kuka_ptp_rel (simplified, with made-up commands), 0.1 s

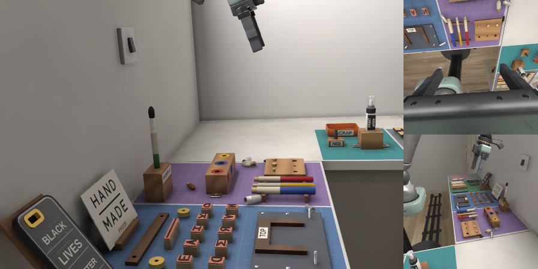R joints 16 28 -10 75 -4 94 -25, 496 -221 333, -31 -1 -95, 0 -100 1, 110. Torso joints 518. Base. Camera 442 718 374, 20 -95 -25, -98 -19 -7

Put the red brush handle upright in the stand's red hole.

PTP_REL {A1 -0.42, A2 -1.01, A3 -0.25, A4 4.31, A5 -0.38, A6 -3.01, A7 1.11}
GRIP(75.7)
